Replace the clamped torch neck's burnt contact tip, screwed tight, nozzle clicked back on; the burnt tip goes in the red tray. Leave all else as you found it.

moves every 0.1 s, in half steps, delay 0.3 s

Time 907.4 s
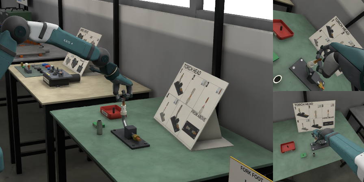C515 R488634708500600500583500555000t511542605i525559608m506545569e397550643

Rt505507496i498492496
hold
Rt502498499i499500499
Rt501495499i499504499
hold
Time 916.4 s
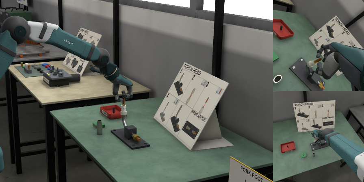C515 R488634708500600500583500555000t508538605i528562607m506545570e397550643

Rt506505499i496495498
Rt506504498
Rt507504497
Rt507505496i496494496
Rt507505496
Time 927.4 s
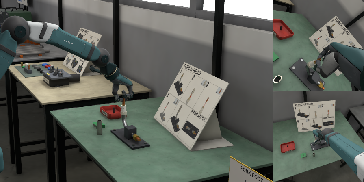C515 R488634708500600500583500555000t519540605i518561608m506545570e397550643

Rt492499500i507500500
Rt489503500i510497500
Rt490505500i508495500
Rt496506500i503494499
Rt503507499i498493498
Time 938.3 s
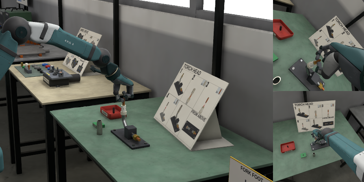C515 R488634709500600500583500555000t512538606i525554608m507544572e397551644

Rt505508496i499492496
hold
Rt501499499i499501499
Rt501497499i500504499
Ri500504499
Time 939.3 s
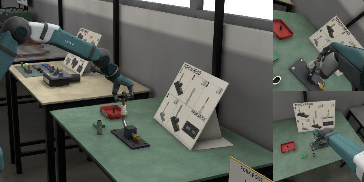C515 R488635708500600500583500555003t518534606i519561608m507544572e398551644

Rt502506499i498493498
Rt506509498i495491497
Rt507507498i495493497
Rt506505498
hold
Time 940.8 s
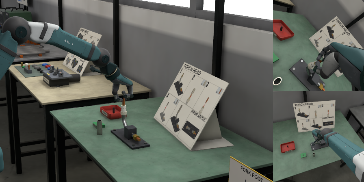C515 R488634710500600500583500556000t518537606i520556609m507544572e397551644

R498500502t495499500i504502500
R498500502t491501500i508499500
Rt490502500i509496500
Rt493503500i505495499
Rt499505499i500494498
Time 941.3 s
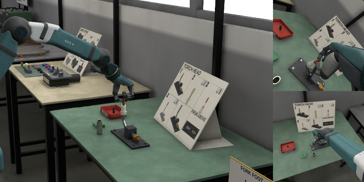C515 R489635708500600500583500555004t516534606i521561609m507544572e398551644

Rt505508498i496492497
Rt507509498i495491497
Rt506505499i496494498
Ri496494497
Rt507505497i496494496
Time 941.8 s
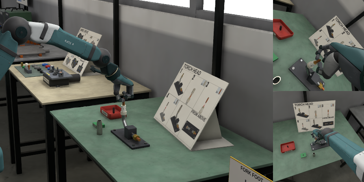C515 R489635708500600500583500555000t509539605i526554607m507544572e398551644

Rt507505497i496494496
Rt508505496
Rt508506496i497494496
hold
R505502493t505507496
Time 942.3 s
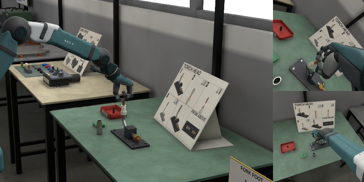C515 R488634709500600500583500555000t512538606i523555609m507544572e397551644

Ri499493496
Rt501505497i499495497
Rt499499499i499501499
Rt499494501i499506500
Rt499494501
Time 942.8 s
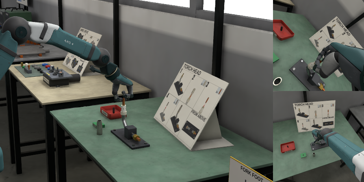C515 R488635710500600500583500556000t520540605i519555608m507544572e397551644

hold
R497500505
Rt498499500
Rt500501500
Rt500499501i500501500m500500501
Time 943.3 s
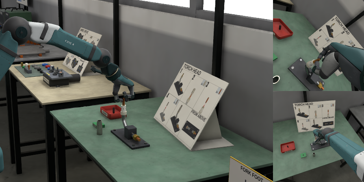C515 R489635708500600500583500555003t519534605i518561608m507544572e398551643

Rt499498501m500500502
hold
Rt499496500i499503499
hold
hold
Ri500501500
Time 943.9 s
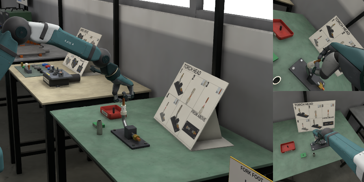C515 R488635709500600500583500555006t518532606i518562608m507544574e398551644

R502500500498498500500
R502500500492492502500
R500500502482482504500
R501500504471468508500
R501502506463456509500
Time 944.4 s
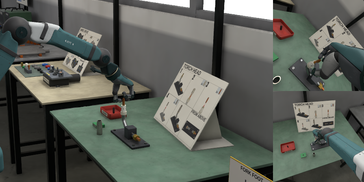C515 R489635708500600499582501557010t518529606i518565607m507544574e398551644

R501504506464452511500
R501502506468454513500
R501502504474460511500
R500502502480468510500
R500500502487478507500
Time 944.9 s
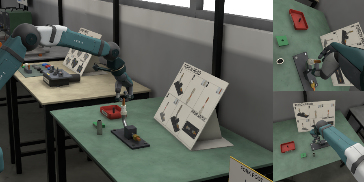C515 R489635708498595470557526578010t518529606i518565607m507544574e404557649

R500500502493486504500
hold
hold
Rt500502500i500498500
Rt500505500i501496500
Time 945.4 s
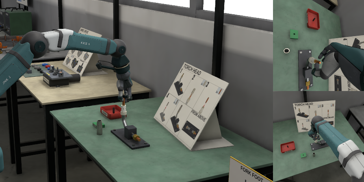C515 R489635709500590456536540584010t518529606i518565607m507544574e410565655

Ri501496500
Rt500499500i501496500
Ri500496501
Ri500496501
Ri500495500
Ri501494500
Ri500497500
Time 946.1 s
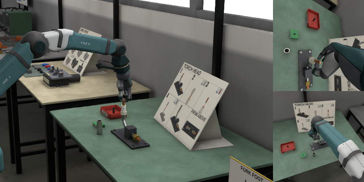C515 R489635709500590457536540584006t518530607i519560607m507544574e410565655

R500500498t500507497i501494496m500500499
Rt501516493i502487490m500500497
Rt502522488i505480484
Rt502521487i504479483m500500497
R500500498501518506500t502522487i504477483m500500497
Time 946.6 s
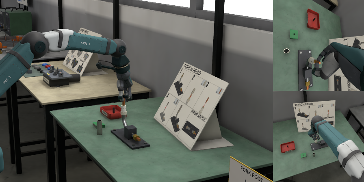C515 R489635709500590457536540584004t518530606i519555609m507544574e410565655

R501500496504542511500t501518490i504480487m500500497
R503500493507554513500t501518489i504480485m500500497
R502500491507556513500t501521487i505478484m500500497
R502500491508556511500t501522485i505477482m500500497
R500502492508558511500m500500497
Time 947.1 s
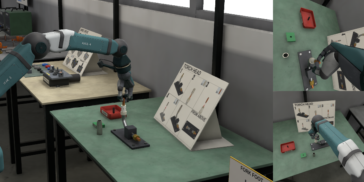C515 R489635709491591459547540579002t519533607i519556609m507544569e411566655

R500502492510558508500t502522485m500500497
R498502492510556508500m500501498
R498500490510556508500
R498500490512558508500
R496500491513560505500i505478484
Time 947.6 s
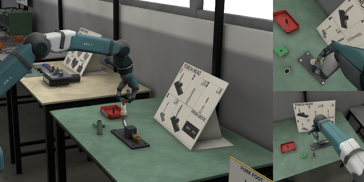C515 R488635709464592483580540545002t518533608i519556608m507544564e412566653

R494500489515558503500
R494500489511542504500
hold
R494498491500504502500
hold
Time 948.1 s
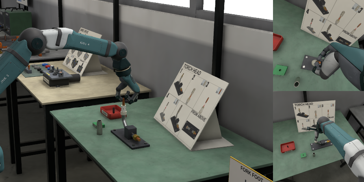C515 R488635710460590515592540505002t519533608i519555608m507545563e409561650

R499498496500500500500
hold
hold
Rt497517488i504482487
Ri504482488
Rt499517488
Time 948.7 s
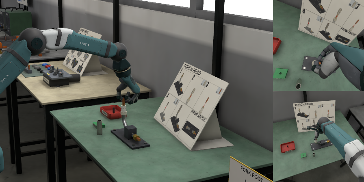C515 R489636710460590517592540502000t524540604i520550605m507545563e409561650

Rt498512492i503489492m500500502
R492496491t496499498i500504499m500497504
Rt495489502i498515501m499499509
Rt495486502i498517503m500500506
Rt494485502i498514502m500500503
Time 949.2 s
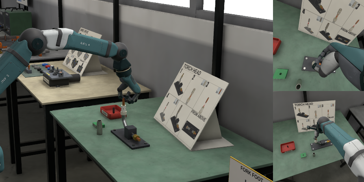C515 R489636710460590517591540501000t524541605i520549606m507544564e409561650

Rt492489501i499505501m500500502
R498498502t494496500m500500503
Rt498502500i500499500
R498500502t501504500i500499500
Ri500499500
